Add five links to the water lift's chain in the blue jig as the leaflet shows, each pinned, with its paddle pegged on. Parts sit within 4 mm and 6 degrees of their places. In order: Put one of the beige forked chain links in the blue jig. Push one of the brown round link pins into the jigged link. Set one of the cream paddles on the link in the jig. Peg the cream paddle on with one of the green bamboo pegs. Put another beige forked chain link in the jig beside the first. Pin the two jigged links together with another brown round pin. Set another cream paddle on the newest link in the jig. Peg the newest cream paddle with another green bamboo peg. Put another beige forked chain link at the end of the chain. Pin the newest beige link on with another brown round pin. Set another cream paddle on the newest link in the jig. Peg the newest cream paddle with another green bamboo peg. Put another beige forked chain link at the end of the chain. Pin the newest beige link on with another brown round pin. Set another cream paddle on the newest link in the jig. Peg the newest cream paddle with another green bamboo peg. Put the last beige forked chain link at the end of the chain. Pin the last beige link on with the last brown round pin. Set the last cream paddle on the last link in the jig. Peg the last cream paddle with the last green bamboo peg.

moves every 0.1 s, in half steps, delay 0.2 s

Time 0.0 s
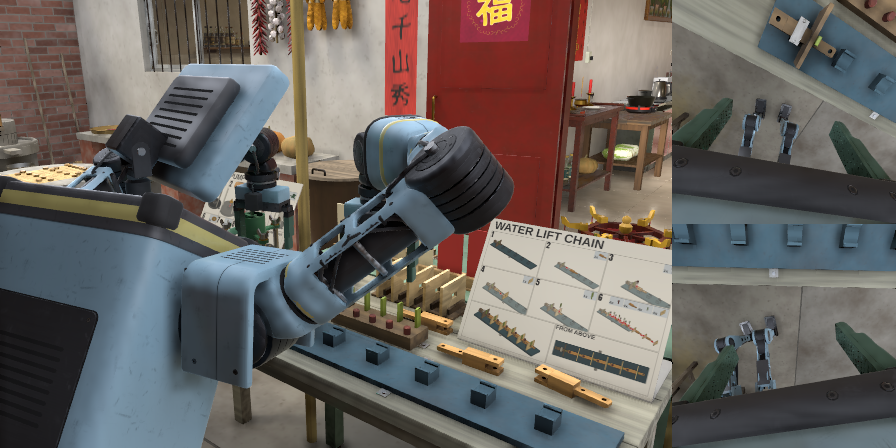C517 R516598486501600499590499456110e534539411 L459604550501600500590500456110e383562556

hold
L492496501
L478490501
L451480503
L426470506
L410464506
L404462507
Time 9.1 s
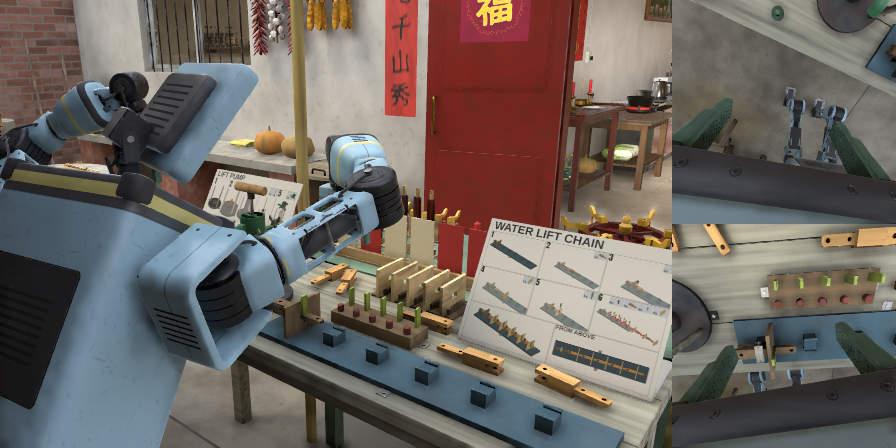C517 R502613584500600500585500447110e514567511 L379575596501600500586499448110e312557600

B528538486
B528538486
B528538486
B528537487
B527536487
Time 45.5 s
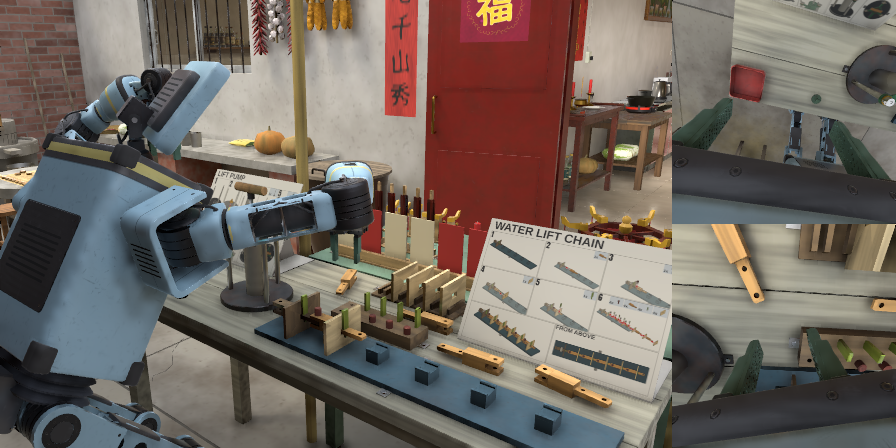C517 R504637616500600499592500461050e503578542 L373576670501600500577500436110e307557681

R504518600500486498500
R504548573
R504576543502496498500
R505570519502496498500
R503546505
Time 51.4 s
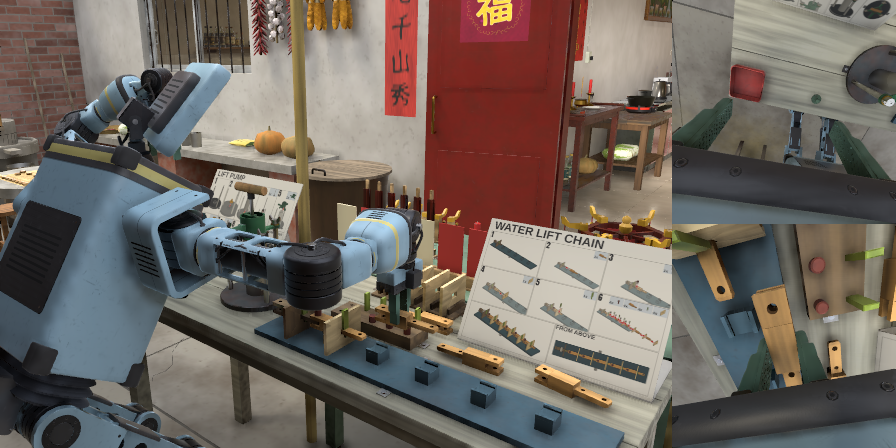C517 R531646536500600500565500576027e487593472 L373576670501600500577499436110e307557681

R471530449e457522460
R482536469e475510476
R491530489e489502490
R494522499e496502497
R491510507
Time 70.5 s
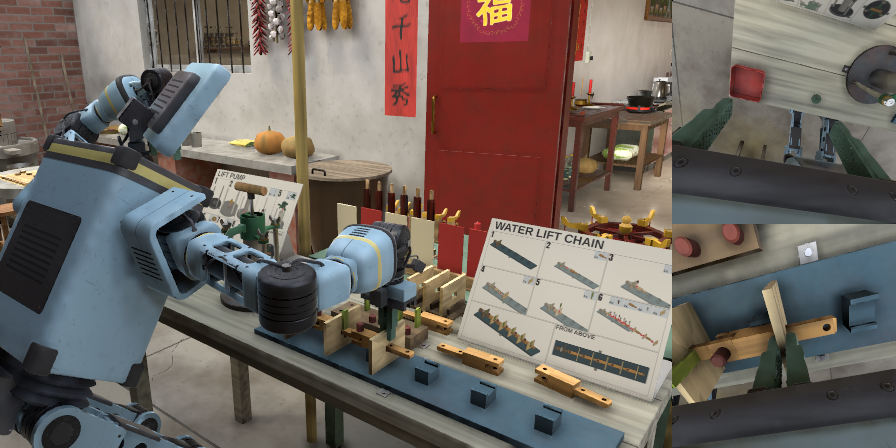C517 R524649525500600500575500434007e478598464 L373576670501600500577499436110e307557681

hold
hold
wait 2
R500484500
R500464502
R498438512
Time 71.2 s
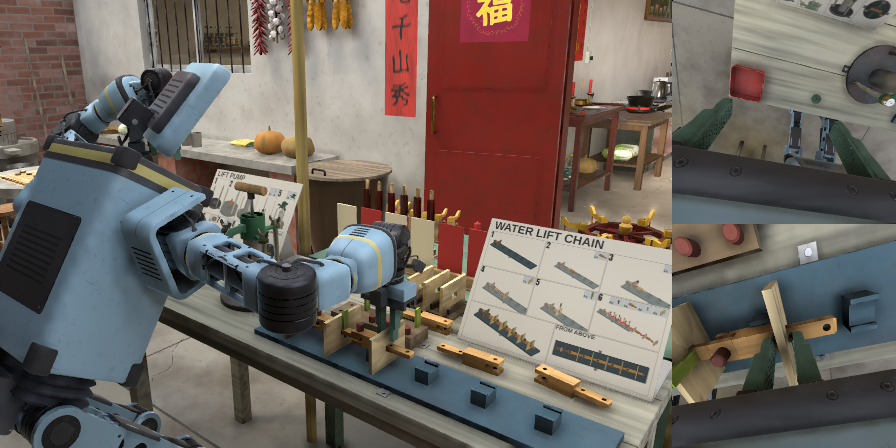C517 R524648525500600500575500434021e478597464 L373576670501600500577499436110e307557681

R496424528500498500503
R492444559
R488476589
R488496603
R487500605500500500503
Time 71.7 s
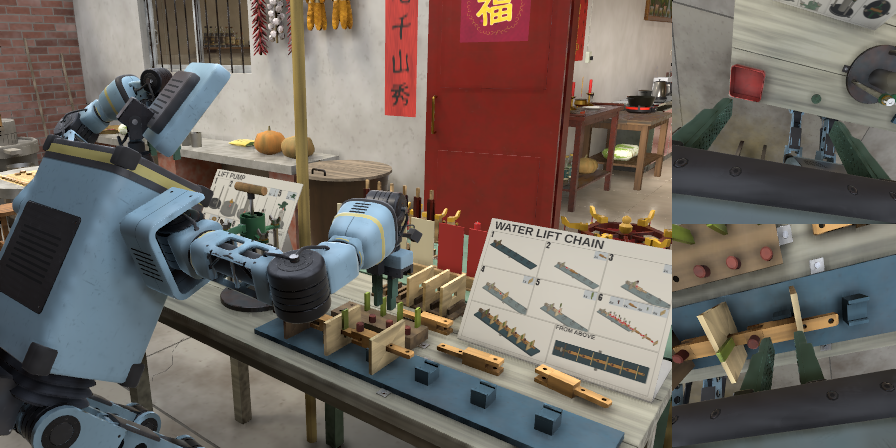C517 R523634537500600500576500435024e486593471 L373576670501600500577499436110e307557681

R487500605
R485500605e545470581 Le502500500
R485500605500500500500
R488500603500500500503
R489518593
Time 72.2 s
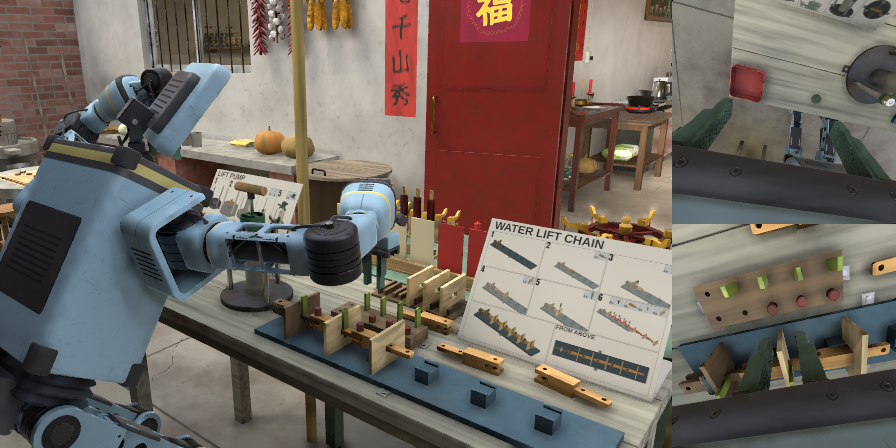C517 R519634567500600500576499435027e499586493 L373576670501600500577500436110e307557681

R491534578
R494540546
R498536516
R500522502
hold
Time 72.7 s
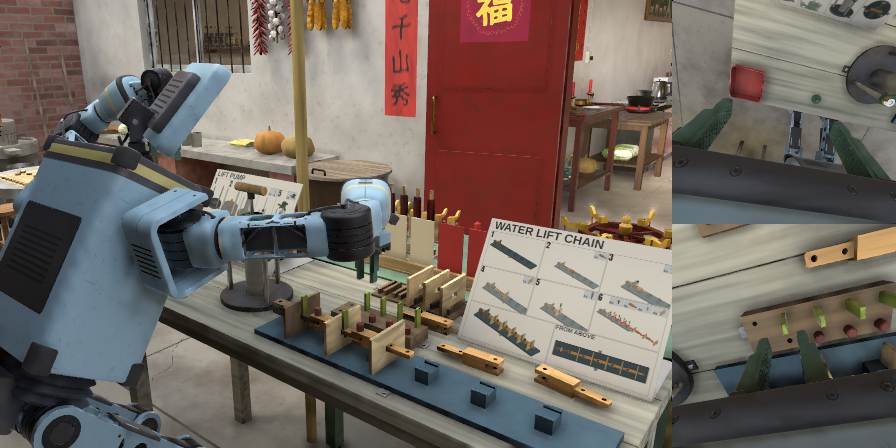C517 R516641583500600499576500435030e504585508 L373576670501600500577499436110e307557681

hold
hold
R502506498
R503516496
R503528496
R500532498
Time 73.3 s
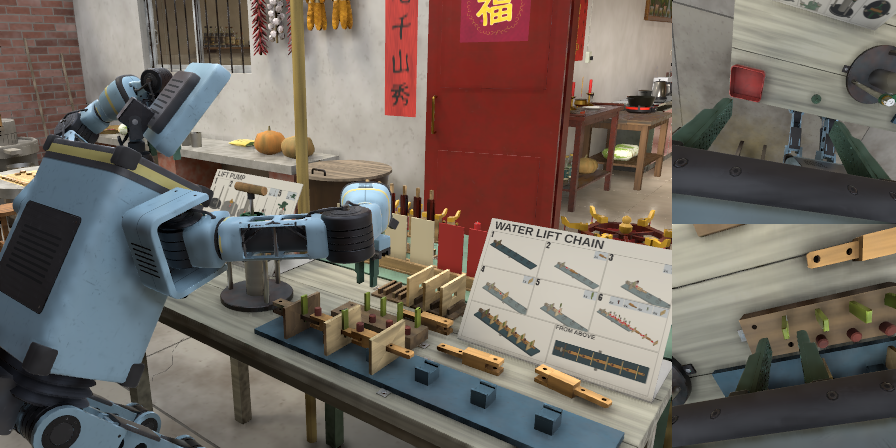C517 R517644583500600500576500435030e504586508 L373576670501600500577499436110e307557681

R500528500500502500500
R500520500
R500510500
hold
hold
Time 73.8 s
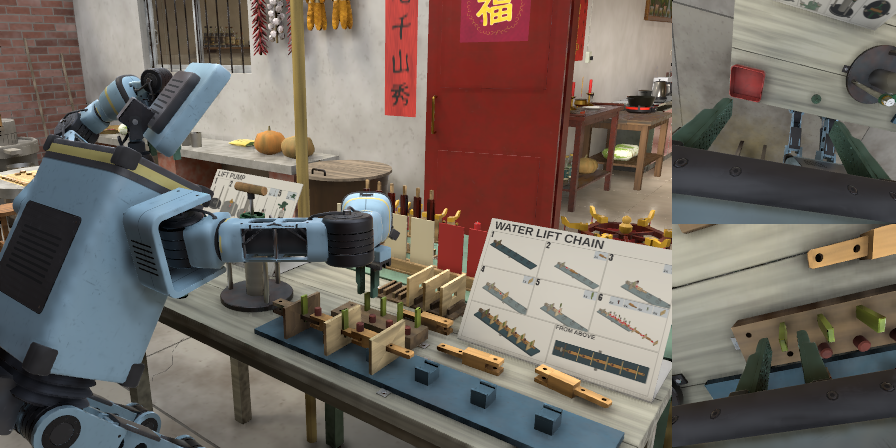C517 R517651583500600500576500434030e504588508 L373576670501600500577499436110e307557681

R500500500500500500470
hold
hold
hold
hold
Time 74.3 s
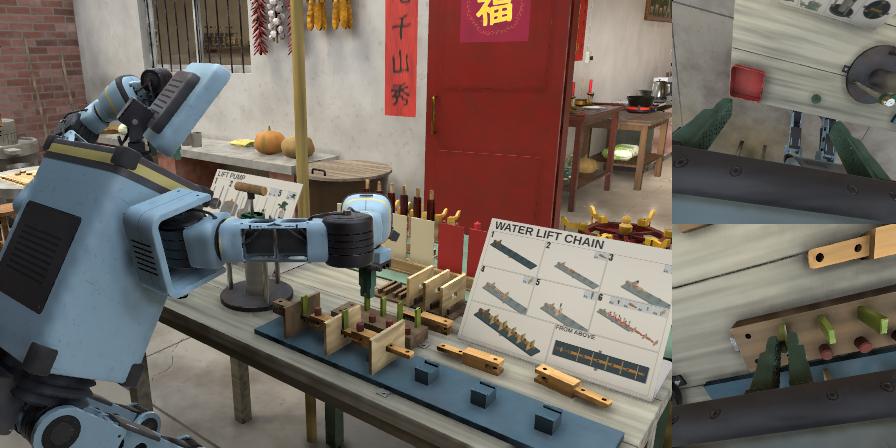C517 R517651583500600500576500434005e504588508 L373576670501600500577499436110e307557681

hold
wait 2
R500486500e500488498
R500466500
R500438498
R503420492
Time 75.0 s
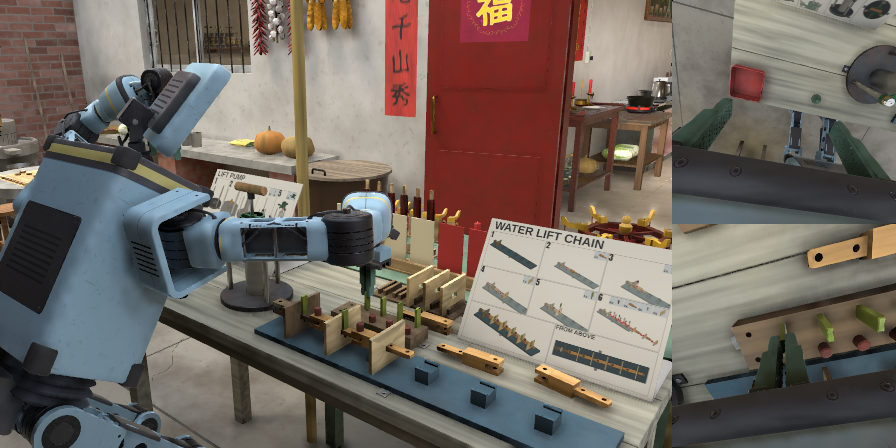C517 R517647583500600500576500434005e504586508 L373576670501600500577499436110e307557681

R516418474
R529430454
R540460433
R548488418
R551500412
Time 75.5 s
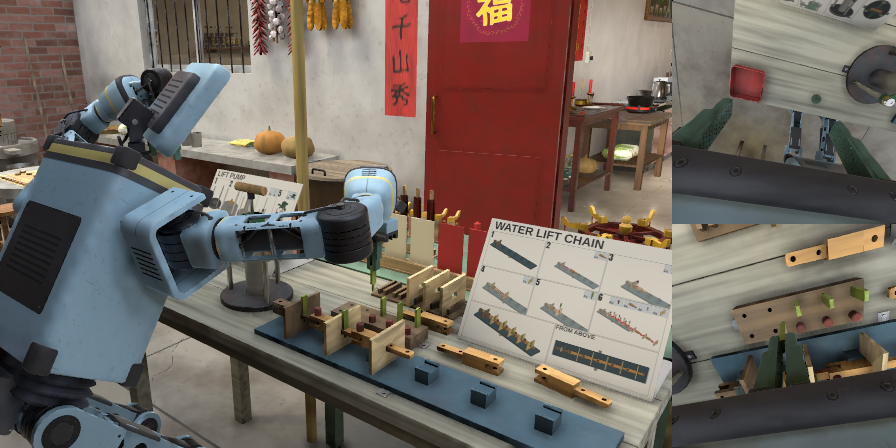C517 R523629573500600500576500434005e501583500 L373576670501600500577499436110e307557681

R551500412
R549500412
R547502410
R543502409
R533500408
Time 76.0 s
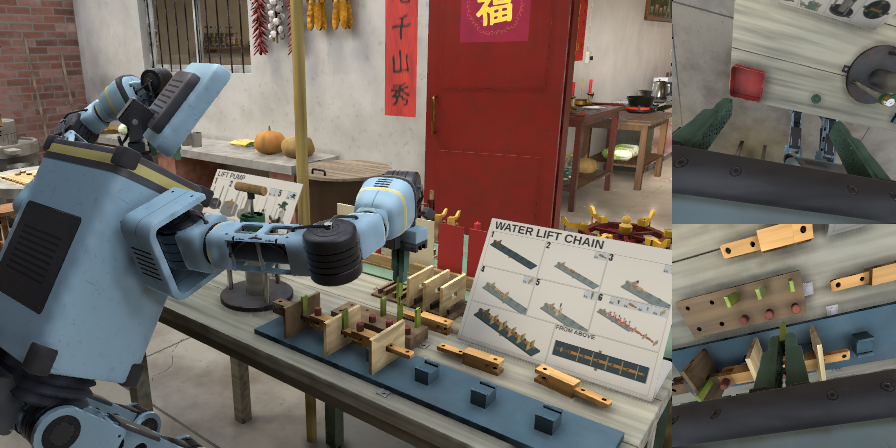C517 R536629549500600500576500434005e496588485 L373576670501600500577499436110e307557681

R502500413500498500500
R466502425
R442510435e450532439 Le498500500
R434518448
R456526472
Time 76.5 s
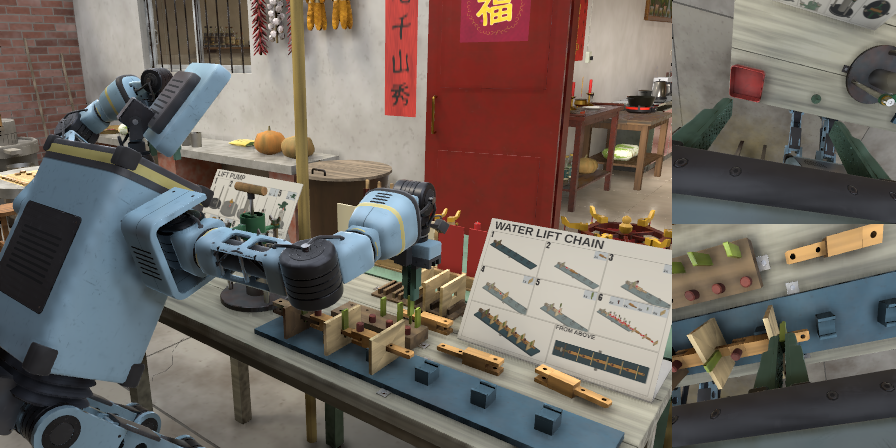C517 R535629528500600500576500435005e488592474 L373576670501600500577499436110e307557681

R479530489
R494520499
R500506500
hold
hold
